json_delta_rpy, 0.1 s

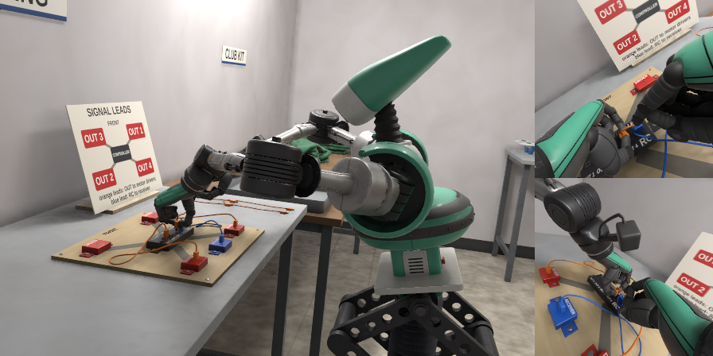R 505 58 76, 4 42 -91, 84 48 25, 0, tips 26 81 91, 20 102 125, 6 43 74, -10 41 66, -22 39 60. L 565 128 34, 1 -19 -98, -100 7 -2, 0, tips 19 -35 107, 19 -53 108, 7 -45 63, -10 -43 56, -22 -42 51. Base. Camera 46 1324 419, 24 -95 -19, -96 -26 8

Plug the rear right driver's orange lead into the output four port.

{"right": {"position": {"x": -0.9, "y": 4.9, "z": -3.3}, "index": {"index_x": 0.1, "index_y": 2.5, "index_z": -0.2}}}
